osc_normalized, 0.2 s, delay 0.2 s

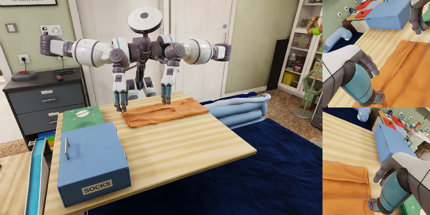R 720 -280 938, 1 4 -100, 92 -40 -1, 46, tips 21 25 153, 30 91 155, 5 91 154. L 758 -55 956, -5 -1 -100, -88 48 4, 46, tips 21 -24 154, 30 -91 155, 6 -91 154. Base. Camera 1668 -394 1407, -84 28 -46, 33 94 -2

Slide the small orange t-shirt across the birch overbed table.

[-0.043, -0.002, 0.005, 0.004, -0.018, -0.176, 0.23, 0.000, 0.000, 0.000, 0.000, 0.000, 0.000, 0.000, 0.000, 0.000, 0.074, -0.112, -0.002, -0.005, -0.015, -0.178, 0.22, 0.000, 0.000, 0.000, 0.000, 0.000, 0.000, 0.000, 0.000, 0.000, 0.000, 0.000, 0.000]
